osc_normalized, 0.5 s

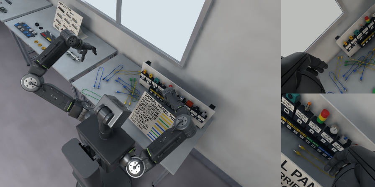R 569 -32 310, -23 0 -97, 97 -3 -23, 37, tips 13 15 105, 18 64 105, 3 64 105, -10 65 102, -23 66 92. L 290 445 587, 0 0 -100, -100 0 0, 81, tips 13 10 103, 18 -89 104, 3 -90 105, -11 -90 102, -24 -88 86. Base. Camera -183 -309 1390, 50 34 -79, 68 -72 13

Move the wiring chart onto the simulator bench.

[0.011, -0.004, -0.013, 0.000, 0.010, -0.004, 0.08, 0.000, 0.000, 0.000, 0.000, 0.000, 0.000, 0.000, 0.000, 0.000, 0.000, 0.000, 0.000, 0.000, 0.000, 0.000, 0.000, 0.000, 0.000, 0.000, 0.000, 0.000, -1.00, 0.000, 0.000, 0.000, 0.000, 0.000, 0.000, 0.000, 0.000, 0.000, 0.000, 0.000, 0.000, 0.000, 0.000, 0.000, 0.000, 0.000, 0.000]
